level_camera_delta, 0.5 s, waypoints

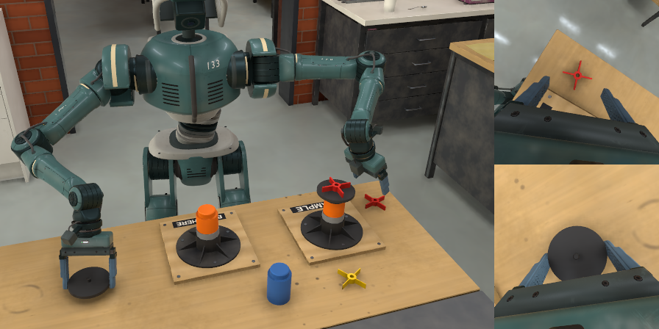R -373 898 910, 1 91 -42, -100 -1 -4, 98. L 358 830 1248, 33 92 24, 60 0 -80, 98. Base. Camera 921, 0 53 85, 100 0 0

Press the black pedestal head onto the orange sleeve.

R542430532501479501495 B500500500
